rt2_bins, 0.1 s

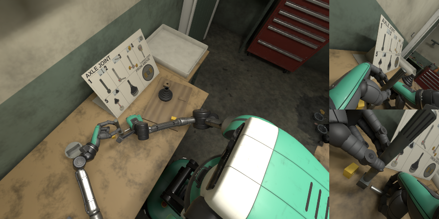R 509 -23 0, 2 1 -100, 93 -38 2, 1, tips 18 35 106, 19 57 107, 6 45 63, -10 42 56, -22 42 51. L 537 45 100, -37 -88 -29, -92 40 -3, 12, tips 15 -31 124, 23 -59 125, 6 -58 125, -10 -43 56, -22 -42 51. Base. Camera 225 170 867, 23 -41 -88, -77 -63 9

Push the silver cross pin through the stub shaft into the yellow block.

0 128 129 129 130 127 126 255 128 128 128 128 128 128 128 128 128 128 128 128 128 128 128 128 128 128 128 128 128 255 128 128 128 128 128 128 128 128 128 128 128 128 128 128 128 128 128 128
